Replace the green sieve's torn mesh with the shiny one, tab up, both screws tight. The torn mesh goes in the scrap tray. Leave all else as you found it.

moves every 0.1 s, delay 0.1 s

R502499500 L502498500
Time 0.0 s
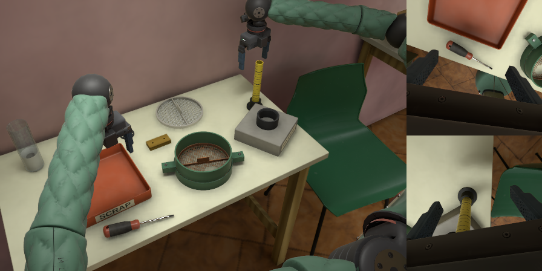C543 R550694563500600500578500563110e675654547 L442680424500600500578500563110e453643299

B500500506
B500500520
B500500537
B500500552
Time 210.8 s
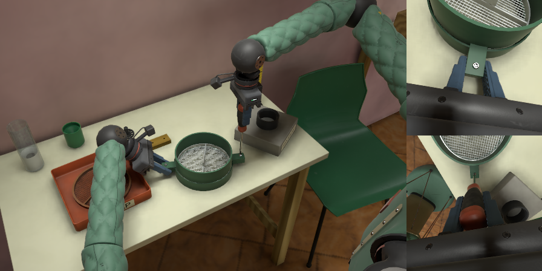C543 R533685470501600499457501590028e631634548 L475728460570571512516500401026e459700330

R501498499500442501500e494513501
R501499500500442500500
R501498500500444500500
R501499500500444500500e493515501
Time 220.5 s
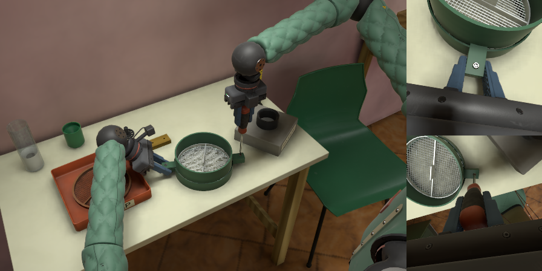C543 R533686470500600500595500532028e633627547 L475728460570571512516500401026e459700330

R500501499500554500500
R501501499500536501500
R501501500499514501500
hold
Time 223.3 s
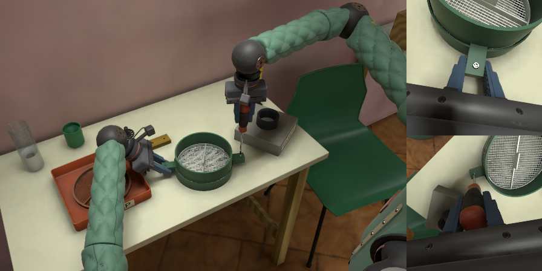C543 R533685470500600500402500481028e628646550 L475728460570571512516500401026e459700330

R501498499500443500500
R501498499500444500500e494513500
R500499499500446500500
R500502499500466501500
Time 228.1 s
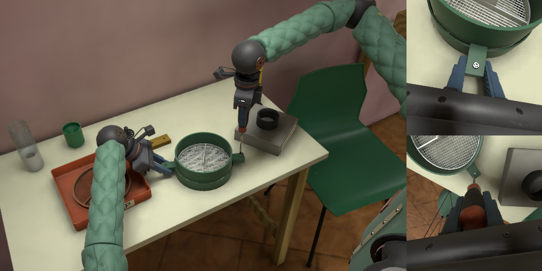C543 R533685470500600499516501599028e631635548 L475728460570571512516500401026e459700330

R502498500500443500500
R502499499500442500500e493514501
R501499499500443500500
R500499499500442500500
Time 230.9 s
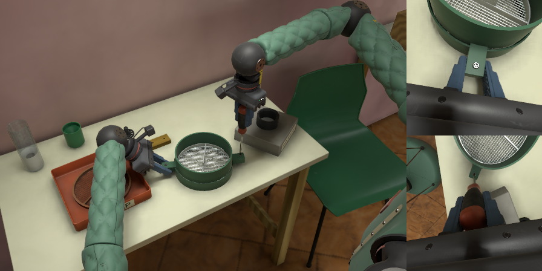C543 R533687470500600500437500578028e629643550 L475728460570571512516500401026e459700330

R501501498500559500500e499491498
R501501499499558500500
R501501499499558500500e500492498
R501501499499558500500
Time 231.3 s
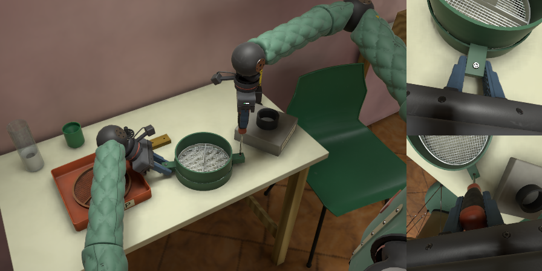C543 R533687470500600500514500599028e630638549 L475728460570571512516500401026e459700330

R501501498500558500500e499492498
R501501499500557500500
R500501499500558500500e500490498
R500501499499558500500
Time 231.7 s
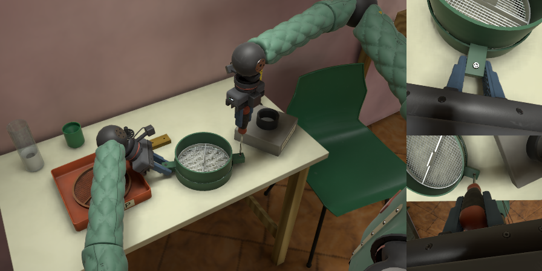C543 R533687470500600500581500559028e631634548 L475728460570571512517500401026e459700330

R501501499500559501500
R501501499500559501500e500490497
R501501499500555501500
R500501499500535500500
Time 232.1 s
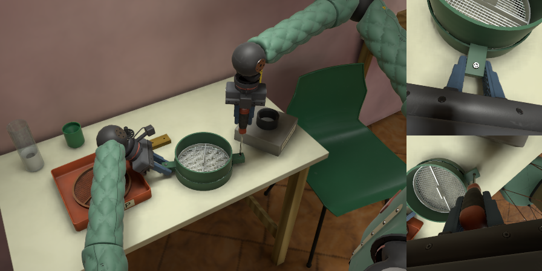C543 R533687470500600500596500473028e633627546 L475728460570571512517500401026e459700330

R500501499500515500500
hold
hold
R501497499
R501494499499497501500
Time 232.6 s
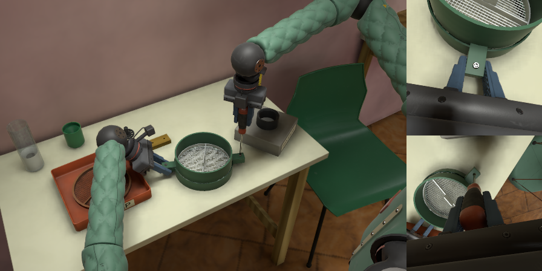C543 R532687470500600500592500461028e632626546 L475728460570571512516500401026e459700330

R501493499499478501500
R502495499500457500500e496511503
R502498499500446500500e494514503
R501498499500443500500
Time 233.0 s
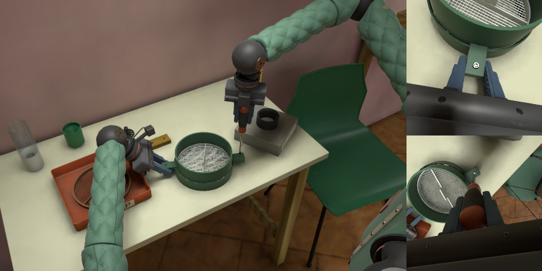C543 R533685470500600500600500490028e633628547 L475728460570571512517500401026e459700330

R501499500500442500500
R501499500500444500500e493515502
R501499499500444500500
R501498499500442500500
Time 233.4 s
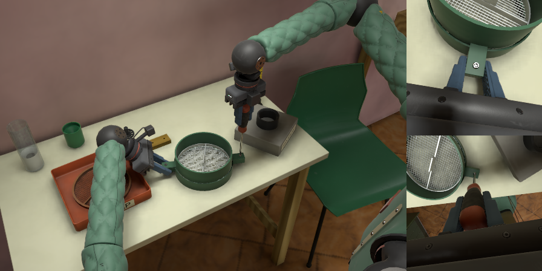C543 R533685470500600499576500564028e632633548 L475728460570571512516500401026e459700330

R502499499500443500500e493516502
R502499500500444500500
R502499500500442500500e493515501
R501499500500444500500
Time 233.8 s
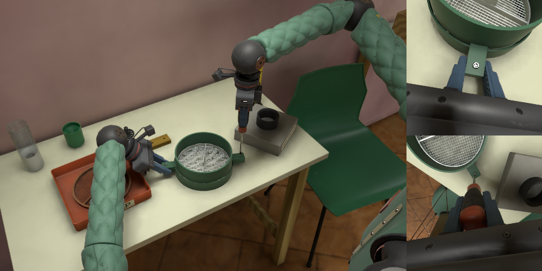C543 R533685470501600499496501600028e630640549 L475728460570571512517500401026e459700330

R500498499500442500500e493513501
R501498499500443500500
R501498499500443500500
R501499499500443501500e495514501
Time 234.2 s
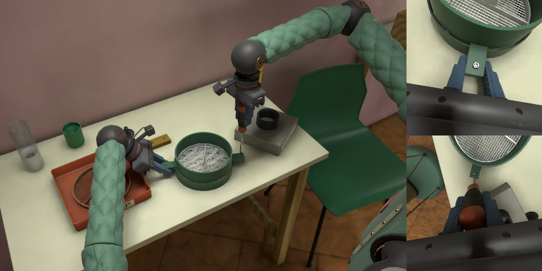C543 R533685470501600500431501573028e629643549 L475728460570571512516500401026e459700330

R501499500500443501500
R501498500500443500500
R501499500500443500500e494514500
R500499499500444500500
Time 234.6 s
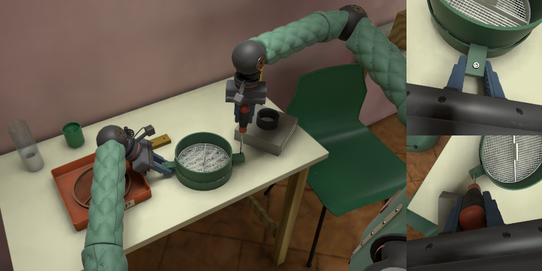C543 R533685470501600500400501500028e628648550 L475728460570571512517500401026e459700330

R501499499500442500500
R501498499500442500500e494513500
R501498500500443500500
R501499499500447500500
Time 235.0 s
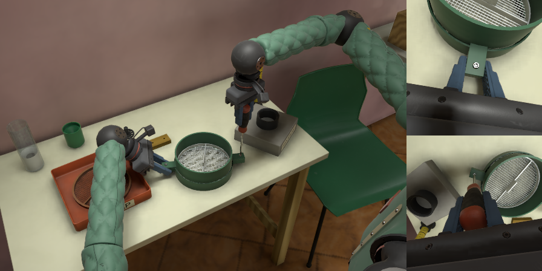C543 R533685470500600500431501428028e626652550 L475728460570571512516500401026e459700330

R501503499500464500500e496512500
R500506499500490501500
R501504500500520501500
R501502500500543500500e500498500
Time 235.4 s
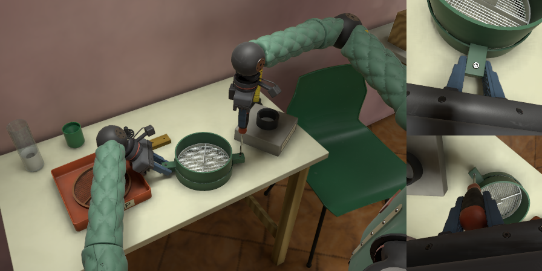C543 R533687470500600501473501404028e626655550 L475728460570570512516500401026e459700330

R501501500500555500500
R501501499500558500500e499495499
R501501499500558500500
R501501499500559500500e501493500
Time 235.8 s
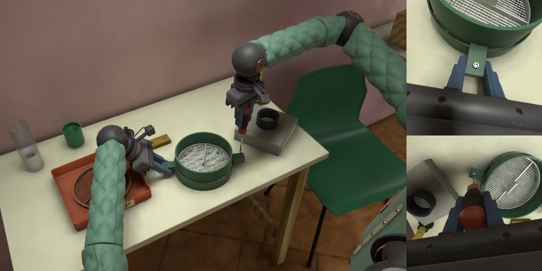C543 R533687470500600501419500442028e627652550 L475728460570571512517500401026e459700330

R502501499499558500500
R502501499499557500500e501494499
R501501499500559500500
R501501498500558499500e499492499
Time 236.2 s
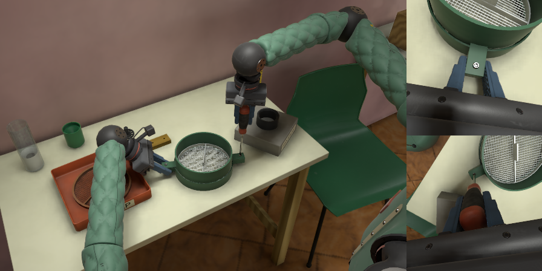C543 R533687470500600500402500519028e628648550 L475728460570571512516500401026e459700330

R501501498499558500500
R501501498499557500500
R501501499499559500500e500495499
R501501499499558500500
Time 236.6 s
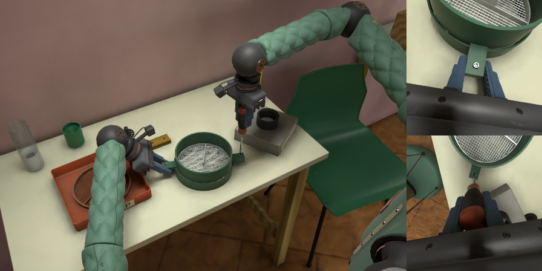C543 R533687470500600500455500589028e629642549 L475728460570571512516500401026e459700330

R501501498499558500500e501492499
R501501498500559500500
R500501498500558500500
R500501499499558500500e499494498
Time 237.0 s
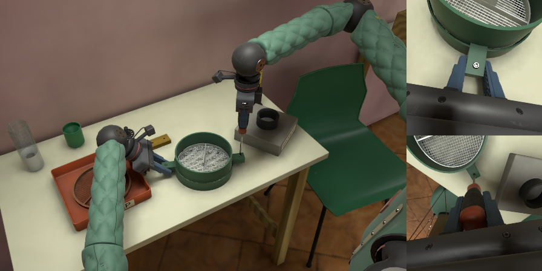C543 R533687470500600500524500597028e630639549 L475728460570571512516500401026e459700330

R500501499499557500500
R501501499500558501500
R501501499500558501500e500492498
R501501499500559501500
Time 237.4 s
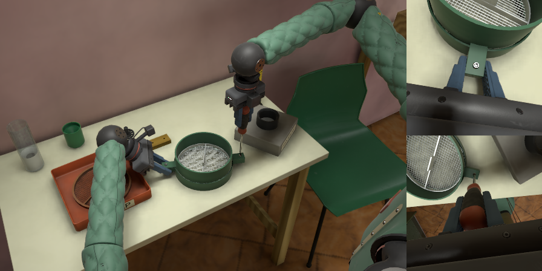C543 R533687470500600500586500551028e631635548 L475728460570571512516500401026e459700330

R500501499500558500500e499489497
R500501499500555500500
R501501499500536500500
R501501499500516501500
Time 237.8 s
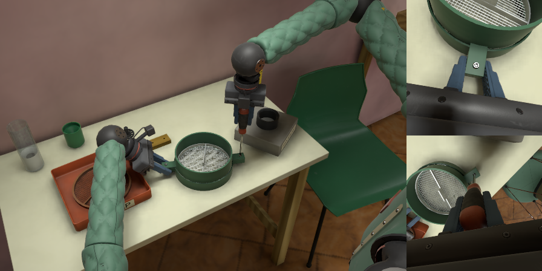C543 R533687470500600500597500475028e632629547 L475728460570571512516500401026e459700330

hold
hold
R501500500500501500500
R501499499500499500500
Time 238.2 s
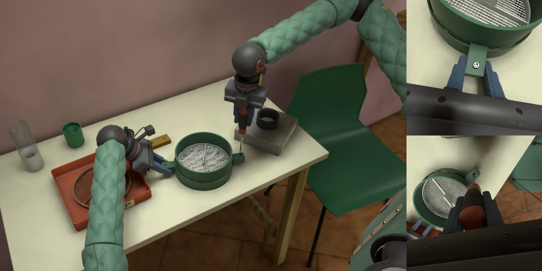C543 R533687470500600500593500463028e632628547 L475728461570571512516500401026e459700330

hold
R501499499
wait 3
R501496499
R501493499500496500500
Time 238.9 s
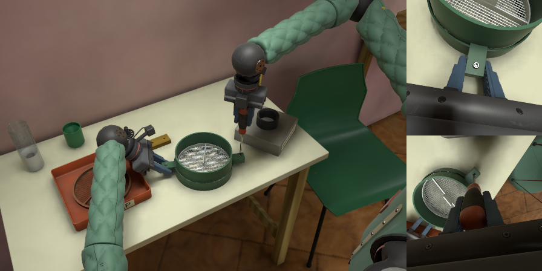C543 R533687470500600500593500463028e632628547 L475728460570571512517500401026e459700330

R501494499500477500500
R501496499500456500500e494512502
R501499500499444500500e495515503
R501498500499443500500
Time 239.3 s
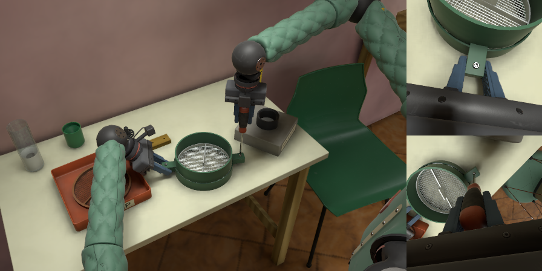C543 R533685470500600500600500494028e632630547 L475728460570571512517500401026e459700330

R501499499500442500500
R501499499500442500500e492516502
R501499499500442500500
R501498499500442500500
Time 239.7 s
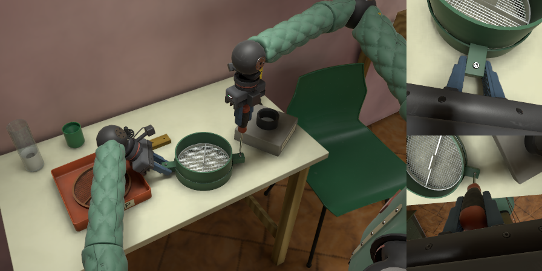C543 R533686470500600499573500568028e631636548 L475728460570571512516500401026e459700330

R502498499500441500500e494515502
R502498500500442500500
R501499500500443500500e494513501
R501499499500443500500
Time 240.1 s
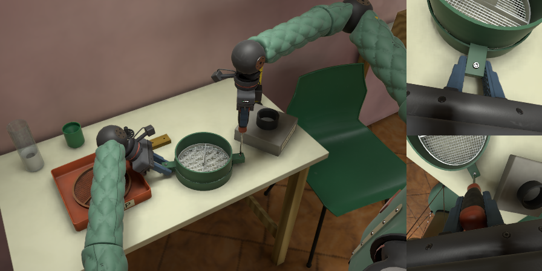C543 R533685470501600500499501600028e630640549 L475728460570571512516500401026e459700330

R501498499500441500500
R501499499500442500500e494514501
R501499500500442500500
R501498500500441500500
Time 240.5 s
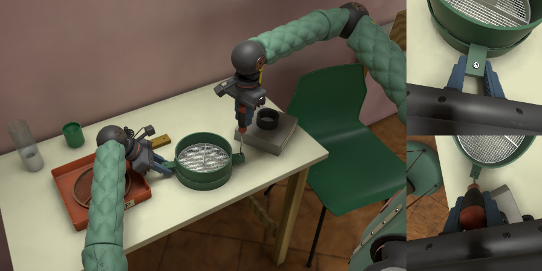C543 R533685470501600500427501568028e628645550 L475728460570571512516500401026e459700330

R501499500500442500500e495514501
R501499500500442501500
R501498499500442501500
R501498499500441500500e493513499
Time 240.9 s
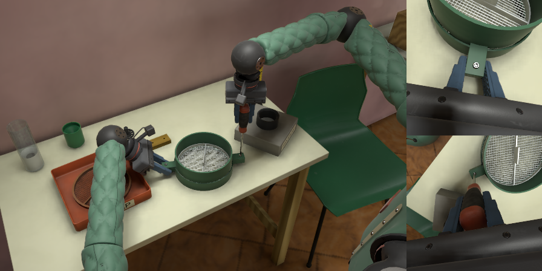C543 R533685470500600500402500482028e627651550 L475728460570571512516500401026e459700330

R500498499500441500500
R500499499500443500500e495512500
R501499499500442500500
R501499500500445500500
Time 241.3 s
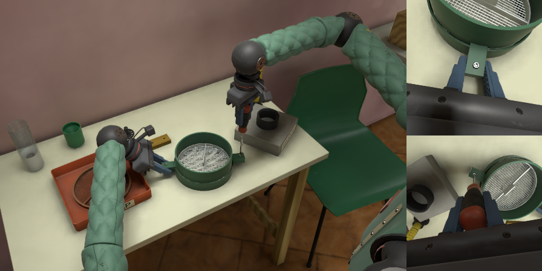C543 R533686470500600500439500421028e626654550 L475728460570571512517500401026e459700330

R501504500500465500500
R501506500500490500500
R501505499500520500500e501501501
R501503499500542500500e502496501
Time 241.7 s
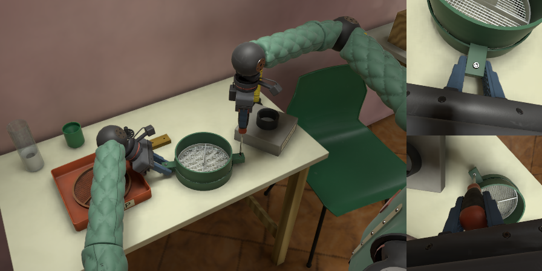C543 R533687470500600500485500401028e625657550 L475728460570571512516500401026e459700330

R501502499500554500500
R501502499500557500500
R501502499500558500500e501494500
R501502499499559500500
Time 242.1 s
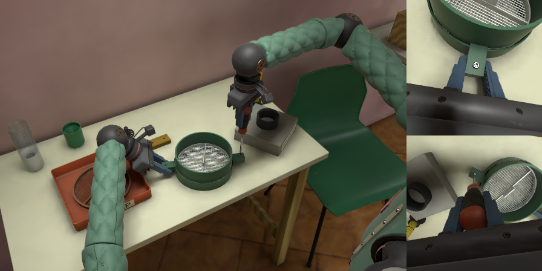C543 R533687470500600501428501431028e626654550 L475728461570571512516500401026e459700330

R501502499500560500500
R501502499500559500500e500496500
R501502499499559500500
R501502499499562500500e501493499
